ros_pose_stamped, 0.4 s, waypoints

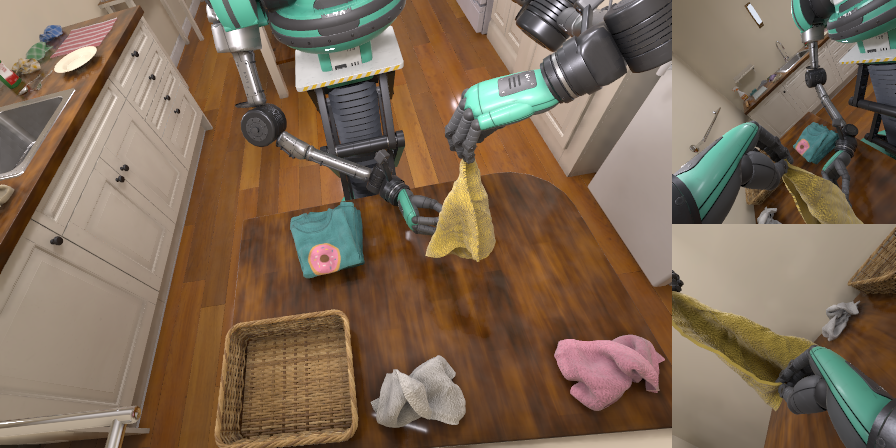R 455 175 927, 36 93 6, 93 -36 2, 0, tips 14 50 120, 20 57 126, 3 54 124, -13 50 122, -27 52 109. L 476 172 1164, -8 -21 -98, 23 95 -22, 0, tips 12 -51 120, 21 -54 125, 4 -57 127, -13 -49 122, -28 -50 110. Base. Camera 853 16 1556, -56 -13 -82, 7 98 -20
right_pose: {position: {x: 0.4550, y: 0.1747, z: 0.9275}, orientation: {x: -0.563, y: -0.392, z: -0.604, w: 0.405}}
right_gripper: {position: 0.0000}
right_thumb: {thumb_x: 0.0135, thumb_y: 0.0499, thumb_z: 0.1204}
right_index: {index_x: 0.0203, index_y: 0.0574, index_z: 0.1261}
right_middle: {middle_x: 0.0031, middle_y: 0.0542, middle_z: 0.1244}
right_ring: {ring_x: -0.0126, ring_y: 0.0497, ring_z: 0.1218}
right_little: {little_x: -0.0272, little_y: 0.0517, little_z: 0.1093}
left_pose: {position: {x: 0.4762, y: 0.1723, z: 1.1638}, orientation: {x: -0.121, y: -0.986, z: 0.108, w: 0.027}}
left_gripper: {position: 0.0000}
left_thumb: {thumb_x: 0.0121, thumb_y: -0.0510, thumb_z: 0.1198}
left_index: {index_x: 0.0207, index_y: -0.0539, index_z: 0.1254}
left_middle: {middle_x: 0.0043, middle_y: -0.0569, middle_z: 0.1266}
left_ring: {ring_x: -0.0127, ring_y: -0.0491, ring_z: 0.1219}
left_little: {little_x: -0.0278, little_y: -0.0502, little_z: 0.1096}
base: {forward: 0.0000, left: 0.0000, turn_left: 0.000}

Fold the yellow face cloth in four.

right_pose: {position: {x: 0.4502, y: 0.1569, z: 0.9305}, orientation: {x: -0.551, y: -0.469, z: -0.544, w: 0.424}}
right_thumb: {thumb_x: 0.0202, thumb_y: 0.0739, thumb_z: 0.1051}
right_index: {index_x: 0.0192, index_y: 0.0359, index_z: 0.1157}
right_middle: {middle_x: 0.0045, middle_y: 0.0466, middle_z: 0.1202}
right_little: {little_x: -0.0271, little_y: 0.0516, little_z: 0.1093}
left_pose: {position: {x: 0.4719, y: 0.1802, z: 1.1632}, orientation: {x: -0.066, y: -0.989, z: 0.123, w: 0.045}}
left_thumb: {thumb_x: 0.0193, thumb_y: -0.0734, thumb_z: 0.1067}
left_index: {index_x: 0.0192, index_y: -0.0351, index_z: 0.1164}
left_middle: {middle_x: 0.0044, middle_y: -0.0443, middle_z: 0.1203}
left_ring: {ring_x: -0.0126, ring_y: -0.0495, ring_z: 0.1218}
left_little: {little_x: -0.0278, little_y: -0.0506, little_z: 0.1096}
